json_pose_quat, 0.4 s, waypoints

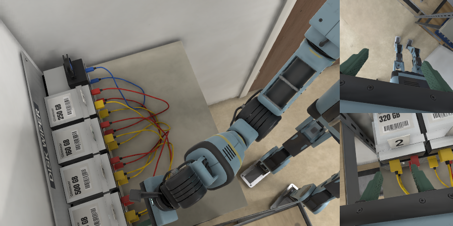R 618 -271 139, 54 -23 -81, -38 -92 1, 59. L 293 199 385, 0 0 -100, 0 -100 0, 110. Camera 599 -167 1030, -23 -27 -93, -75 66 0
{"right": {"position": [0.618, -0.271, 0.139], "rotation": [0.063, 0.933, -0.184, 0.304], "gripper": 0.059}, "left": {"position": [0.293, 0.199, 0.385], "rotation": [0.002, 1.000, 0.000, 0.000], "gripper": 0.110}}

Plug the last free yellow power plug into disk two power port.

{"right": {"position": [0.540, -0.284, 0.161], "rotation": [0.068, 0.929, -0.181, 0.315], "gripper": 0.090}}
